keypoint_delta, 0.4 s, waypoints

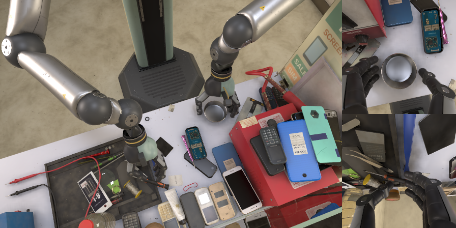R -73 728 98, 18 84 -51, 94 -1 33, 24, tips 0 -22 145, 23 20 146, 0 20 147, -23 20 147. L 143 742 315, 3 94 -35, -100 0 -7, 90, tips 0 54 145, 23 -53 146, 0 -53 146, -23 -53 146. Camera 772, -1 93 38, 100 1 0

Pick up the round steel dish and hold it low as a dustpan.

R480503556499500501499500501t500499500i500503502m500500500r500500500 L500500500531500502469500498t500490499i500512500m500511500r500511500
